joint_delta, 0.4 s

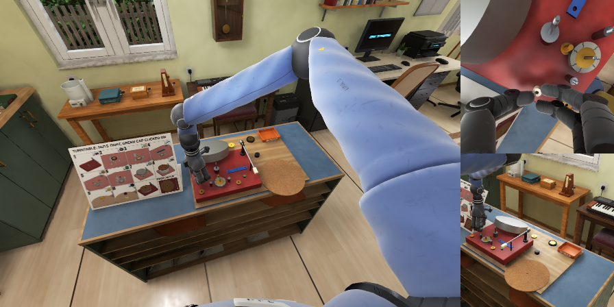R joints 96 9 -119 98 -62 2 -36, 692 81 943, -1 -1 -100, -82 -57 1, 5, tips 0 -16 159, 15 15 161, -15 8 159. Torso joints 857. Base. Head -7 46. Camera 139 -10 1673, 69 -8 -72, -12 -99 0

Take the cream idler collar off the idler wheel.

R481490494481510484493495t500503499i500495497m500499500 B500500500
